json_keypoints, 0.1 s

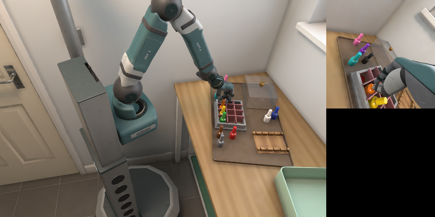R 510 -93 98, 1 -7 -100, 99 -14 2, 2, tips 16 34 124, 21 47 124, 2 54 126. Base. Camera -179 -677 908, 36 61 -71, 85 -52 -2
{"arm": {"points": [509.8, -84.3, 217.3, 499.8, -91.3, 97.4, 521.2, -94.3, 97.7], "thumb": [15.8, 34.0, 123.9], "index": [21.1, 47.0, 124.4], "middle": [2.4, 54.4, 125.7]}, "base": [0.0, 0.0, 0.000]}

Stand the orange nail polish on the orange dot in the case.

{"arm": {"points": [509.4, -83.5, 212.5, 500.7, -91.1, 92.6, 520.6, -93.9, 93.0], "thumb": [14.8, 46.5, 119.9], "index": [20.3, 42.9, 122.3], "middle": [4.2, 44.0, 120.2]}}
